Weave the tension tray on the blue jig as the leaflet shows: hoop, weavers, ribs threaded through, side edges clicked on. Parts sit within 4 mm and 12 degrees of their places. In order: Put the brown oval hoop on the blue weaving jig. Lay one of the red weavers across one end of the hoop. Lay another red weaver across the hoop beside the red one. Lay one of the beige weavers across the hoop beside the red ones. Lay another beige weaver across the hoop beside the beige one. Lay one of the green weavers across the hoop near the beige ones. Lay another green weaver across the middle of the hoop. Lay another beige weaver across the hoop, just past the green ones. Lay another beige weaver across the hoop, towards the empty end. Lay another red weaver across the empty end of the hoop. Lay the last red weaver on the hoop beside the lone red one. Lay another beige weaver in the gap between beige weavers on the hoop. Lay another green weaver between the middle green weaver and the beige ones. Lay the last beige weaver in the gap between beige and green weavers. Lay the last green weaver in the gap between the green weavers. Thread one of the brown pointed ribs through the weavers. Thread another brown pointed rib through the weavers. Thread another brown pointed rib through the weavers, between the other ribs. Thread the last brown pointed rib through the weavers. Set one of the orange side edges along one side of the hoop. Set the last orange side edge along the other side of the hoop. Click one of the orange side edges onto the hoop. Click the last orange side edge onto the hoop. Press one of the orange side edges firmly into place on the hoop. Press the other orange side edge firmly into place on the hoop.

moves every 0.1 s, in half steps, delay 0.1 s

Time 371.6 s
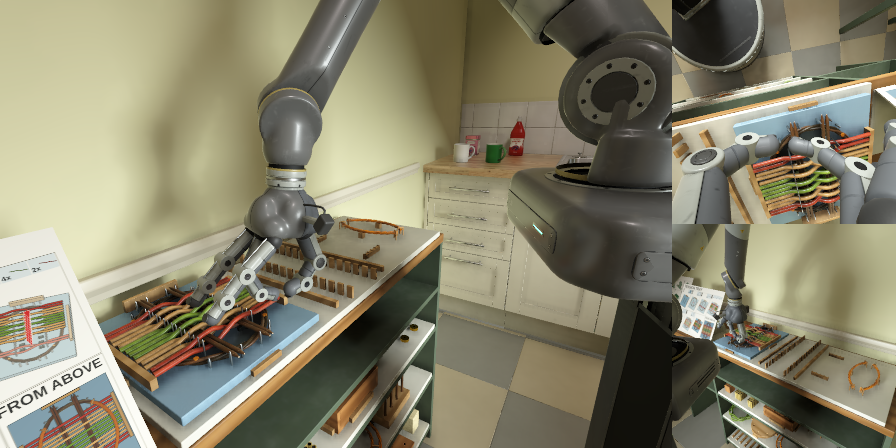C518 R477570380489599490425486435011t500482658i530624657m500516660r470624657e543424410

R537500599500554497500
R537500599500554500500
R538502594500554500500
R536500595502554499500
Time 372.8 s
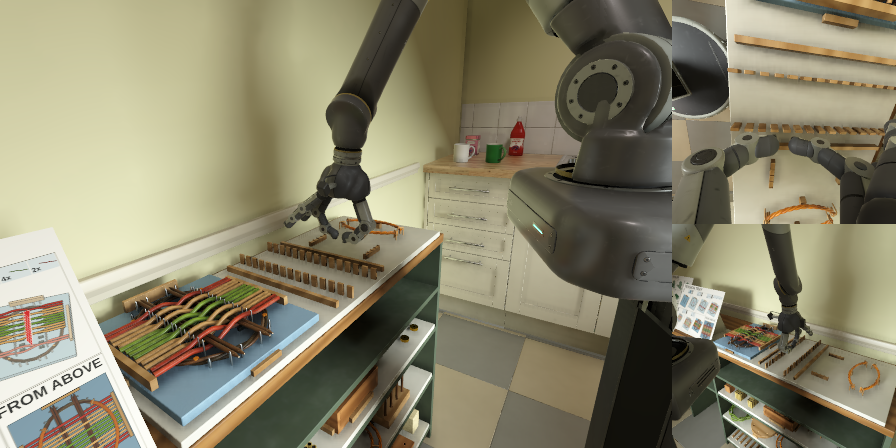C518 R502571447489599507419487557011t500482658i530624657m500516660r470624657e560421417

R536500595502554499500
R534500596502554499500
R537500596502554499500
R534500596502554499500
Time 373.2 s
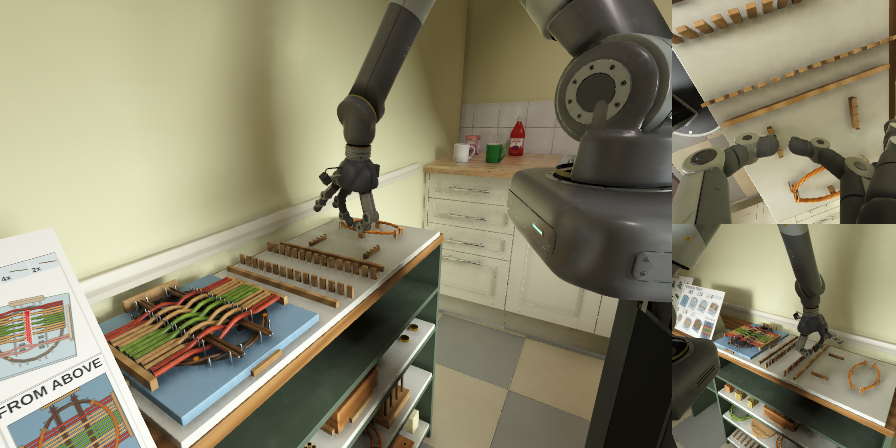C518 R509571466492599511445487582011t500482658i530624657m500516660r470624657e560424422

R534500596502554499500e498524528
R534500596503554500500
R538500598503554500500
R534498596502554499500
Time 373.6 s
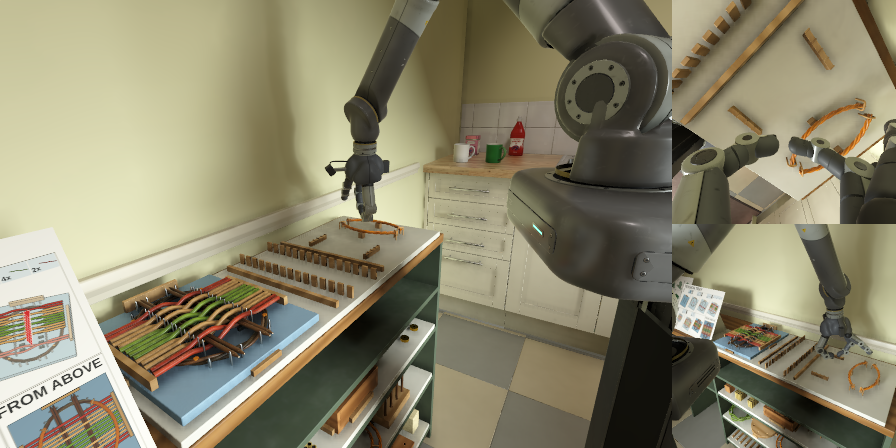C518 R518571490498599513489487599011t500482658i530624657m500516660r470624657e559429428

R534500596502554499500
R534500596502554499500
R536502595502552499500
R531508588503548500500
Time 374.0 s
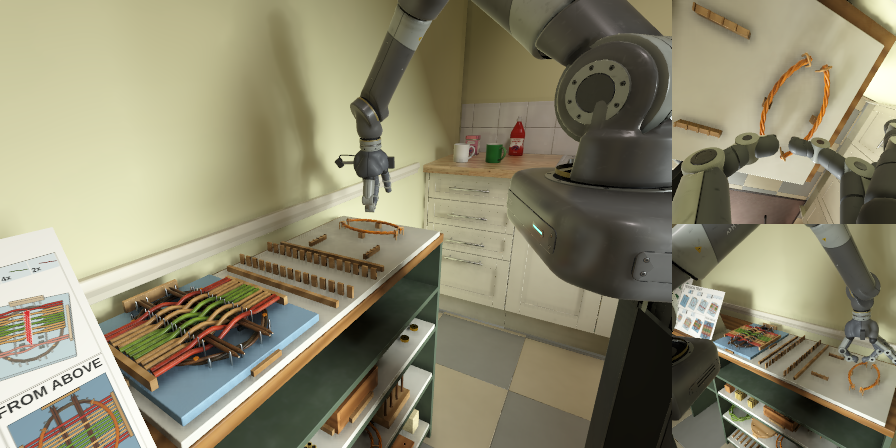C518 R526571512505599512531487594011t500482658i530624657m500516660r470624657e556438436

R524528564503536500500
R515546538502520499500
R506546515502508499500e499536523
R501534504e502520513
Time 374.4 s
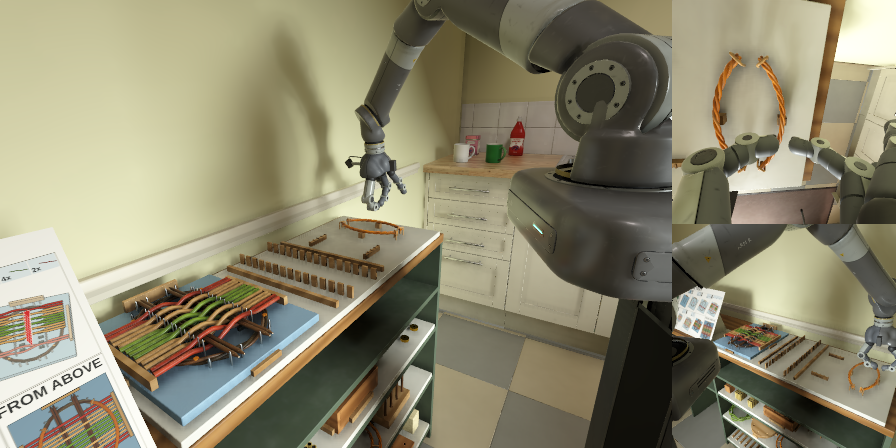C518 R532577526508599510556487582011t500482658i530624657m500516660r470624657e554451444

R500516500501500502500
hold
hold
hold
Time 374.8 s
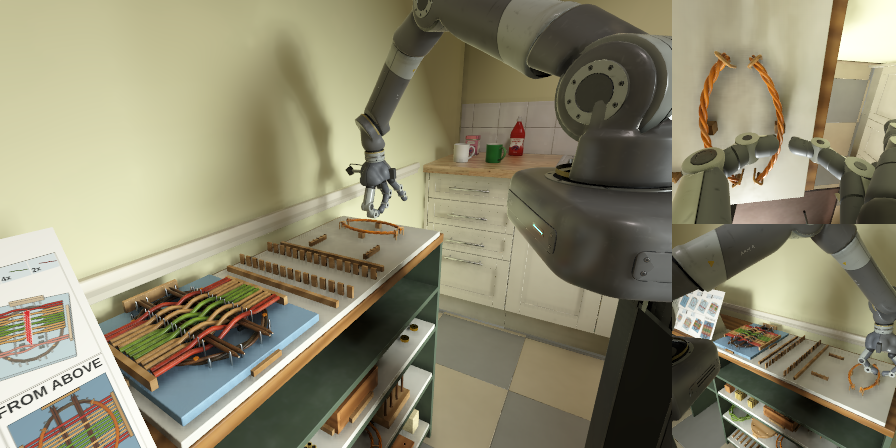C518 R532581527508599511557487581011t500482658i530624657m500516660r470624657e555453446

hold
R500514500
R500528500
R500532500
R500524500
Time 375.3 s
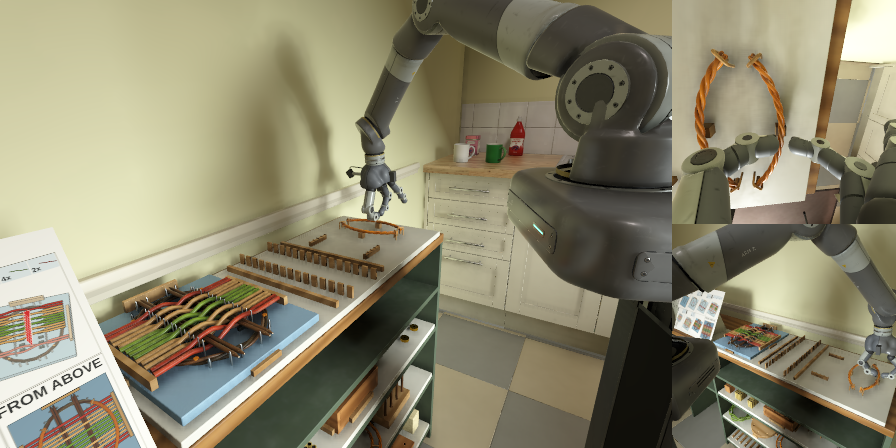C518 R532584527508599511556487581011t500482658i530624657m500516660r470624657e554455447

R500514497
hold
hold
hold
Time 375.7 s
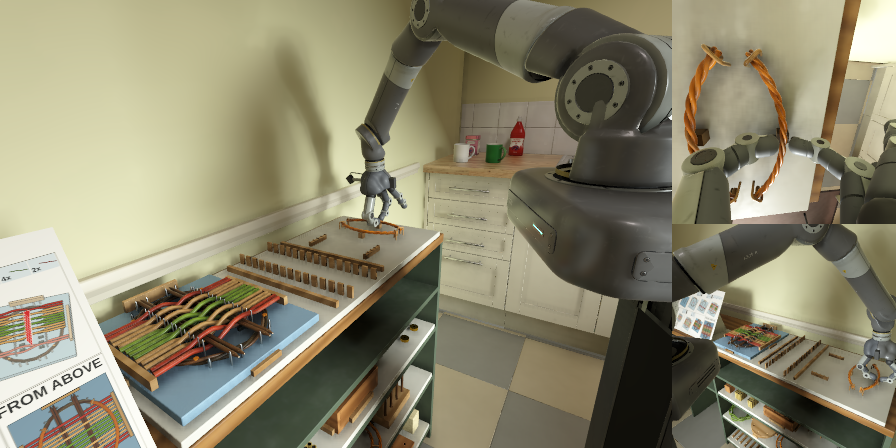C518 R532588527508599511556486581011t500482658i530624657m500516660r470624657e554457447

Rt500505499m500496500
Rm500495500
Rt500505500m500495500
Rt500499500m500499500
R500500500t500502498i500498502m500495497r500498502
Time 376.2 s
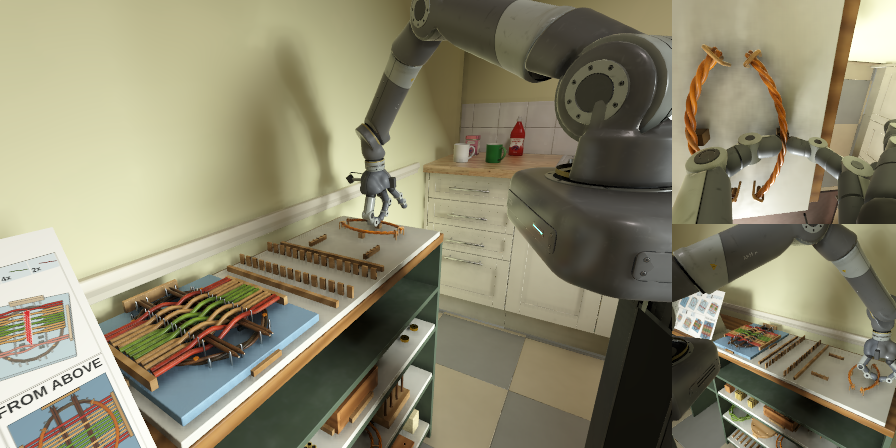C518 R532588527508599511556486581004t500485658i530624657m500513660r470624657e554457447

Ri500495505r500496504
Rt500503498i500494505r500495504
Rt500504498i500493505m500495498r500492506
Ri500495504m500494497r500492506
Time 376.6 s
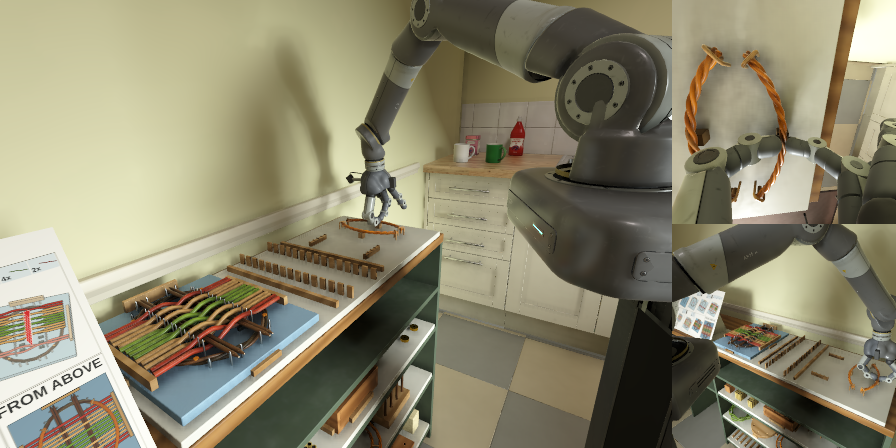C518 R532588527508599511556486581004t500485658i530622659m500512660r470622659e554457447

Ri500492505m500493497r500494505
Rt500505497i500492505r500494504
Ri500492505m500492496r500492505
R500498500t500506497i500494504m500491496r500493504
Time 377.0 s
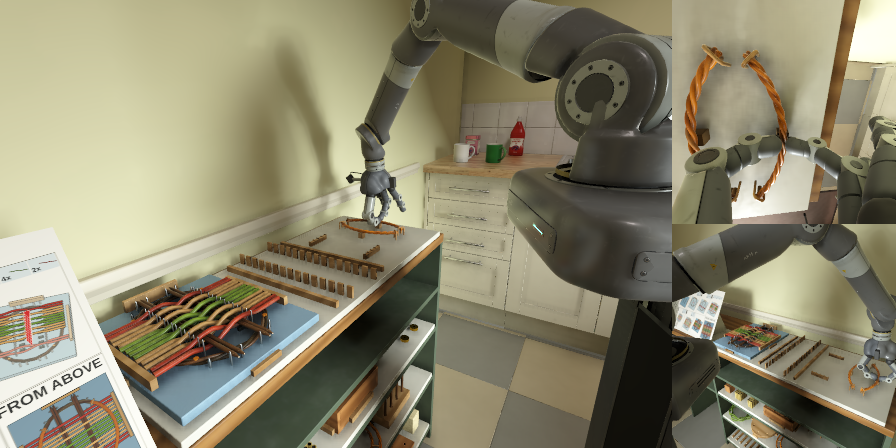C518 R532588527508599511556486581003t500485658i530611667m500512660r470613666e554457447

R500488500t500507496i500495503m500490495r500493504
R500474500i500494503r500494504
R500458500t500508496i500494503m500489494r500494503
R498448497t500509495i500495503m500488493r500495503
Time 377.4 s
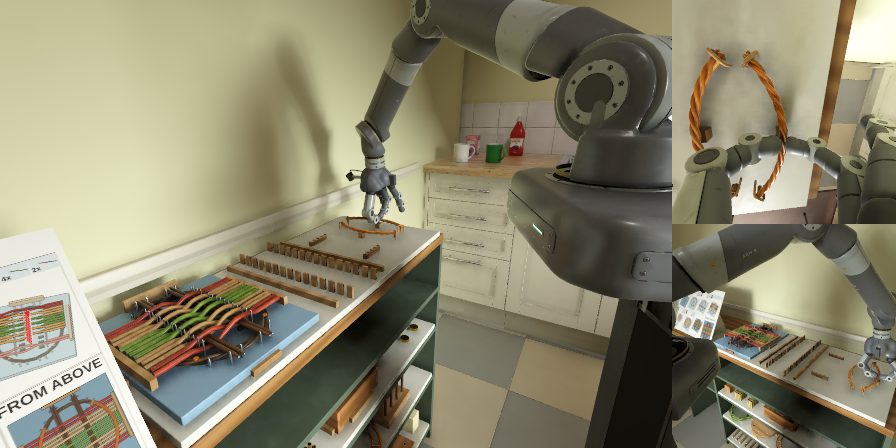C518 R532585527508599511557486581003t500485658i530604671m500511660r470604671e554455446

R488442484i500495503m500487493r500495502
R476444466i500495503r500496502
R459462443
R449484426i500497501r500497502
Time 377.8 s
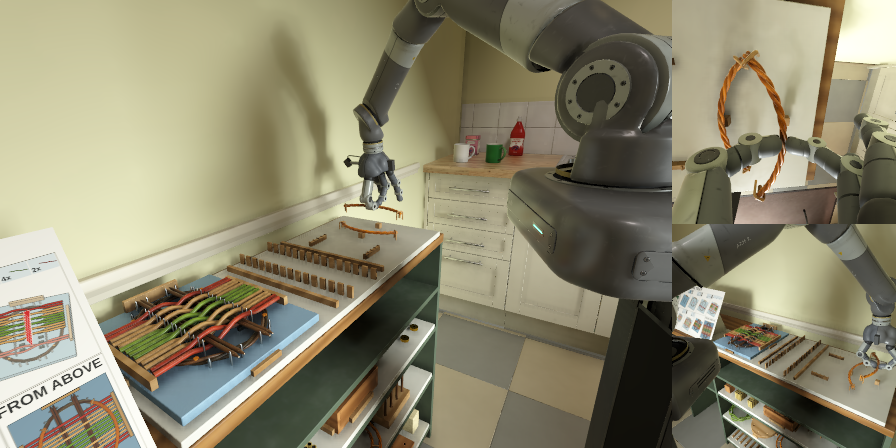C518 R529573523508599511556486581003t500485658i530598675m500512660r470598675e554447441

R442498416
R440500413
R439500411e470474458
R437500412e472478458
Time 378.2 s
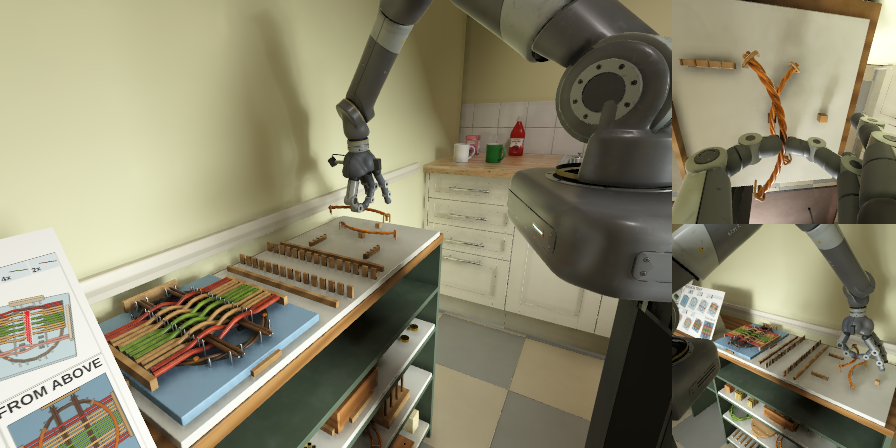C518 R517571506508599511556486581003t500485658i530595676m500511660r470595676e547439431

R440502413e469482456
R440502413e467484454
R439502411e469486456
R437500412e470488455
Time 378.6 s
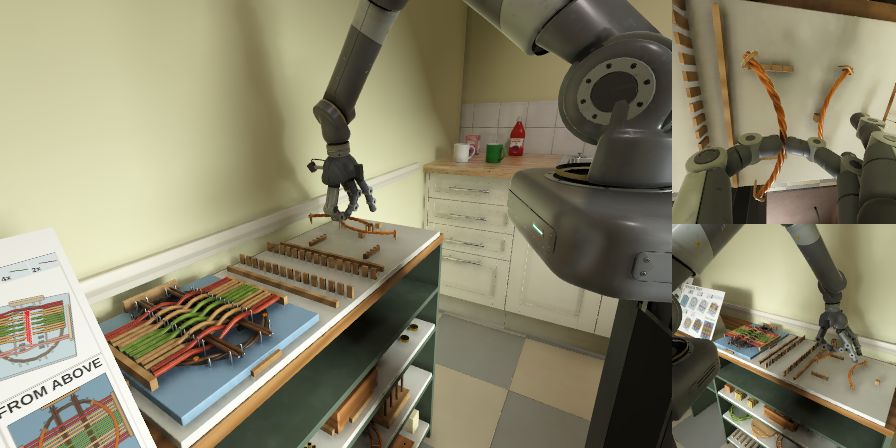C518 R504571486508599511556486581003t500485658i530595676m500511660r470595676e540434421

R437500412e470492455
R440502413e470494455
R439502411e470494455
R439500411e470496455
